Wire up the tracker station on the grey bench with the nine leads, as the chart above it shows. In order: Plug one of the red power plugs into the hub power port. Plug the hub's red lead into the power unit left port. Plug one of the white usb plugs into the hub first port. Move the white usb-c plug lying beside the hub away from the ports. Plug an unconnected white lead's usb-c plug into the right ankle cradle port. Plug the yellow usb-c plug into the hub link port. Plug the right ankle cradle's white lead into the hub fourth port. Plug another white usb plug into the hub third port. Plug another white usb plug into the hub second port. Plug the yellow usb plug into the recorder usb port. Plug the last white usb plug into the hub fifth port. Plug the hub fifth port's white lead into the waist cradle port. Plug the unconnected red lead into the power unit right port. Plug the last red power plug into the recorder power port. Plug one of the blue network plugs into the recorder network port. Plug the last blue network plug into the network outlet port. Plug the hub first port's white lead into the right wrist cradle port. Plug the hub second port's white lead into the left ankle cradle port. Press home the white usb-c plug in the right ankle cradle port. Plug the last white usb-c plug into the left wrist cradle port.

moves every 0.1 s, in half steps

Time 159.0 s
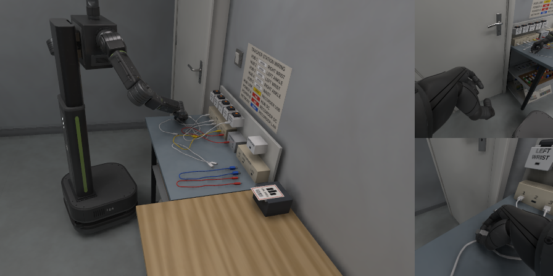C530 R479708667458581542571500570002t514530602i513552603m505537558r492533552l483533547e440638582 L368666768516585450405500470014t514480590i514442591m506463562r492466556l482467550e279637741

Rt501517494i503483494m500500497r500500498l500500498
Rt500510497i502490497r500500498l500500498
Rt499502500i500498500m500500498r500500498
Rt499499501i499500501m500500498r500500498l500500498
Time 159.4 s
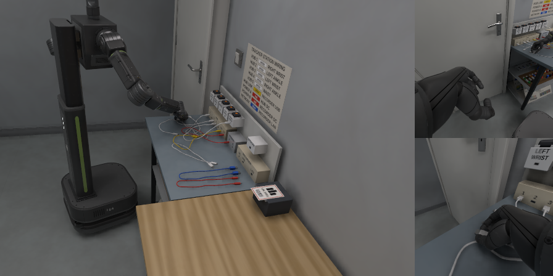C530 R479708666459581542571500570003t514529603i514553604m505537555r492533550l482533545e440638582 L368666768516585450405500470014t514480590i514442591m506463562r492466556l482467550e279637741

Ri499500501l500501499
Rt499498500i500501500m500500501r500501501l500500501
Rt499494500i500504500m500500504r500500502l500500503
Rt498492500i499505500r500501504l500500505
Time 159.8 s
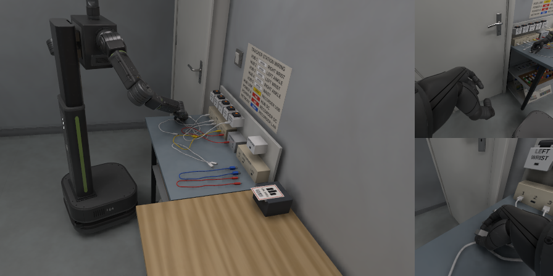C530 R479708666459581542571500570007t514526604i513555605m505537557r492533551l482533546e440638582 L368666768516585450405500470014t514480590i514442591m506463562r492466556l482467550e279637741

R498500499t498491501i499505501m500500506r500500503l500500504
Rt498492501i499505501r500499503l500500503
Rt498493501i499505501m500499503r500500502
Ri499504500m500500502
